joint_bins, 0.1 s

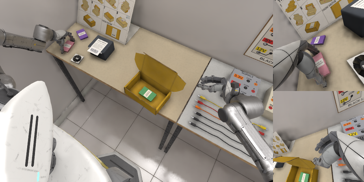R joints 47 73 -58 114 81 -25 83, 649 -207 1015, -7 88 -48, 95 -9 -31, 24, tips 15 31 134, 25 71 135, 7 71 135, -11 43 72. L joints 51 84 -104 79 20 -5 95, 588 656 816, 0 0 -100, -98 -21 0, 101, tips 9 8 134, 26 -109 135, 7 -110 135, -11 -43 71. Torso joints 755. Base. Camera 122 -209 1751, 40 28 -88, 55 -84 -2

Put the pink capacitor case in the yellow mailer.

128 128 128 128 128 128 128 58 128 128 128 128 128 128 128 128 128 128 128 128 128 128 128 128 128 128 128 228 129 127 128 128 129 128 128 129 128 128 128 128 128 128 128 128
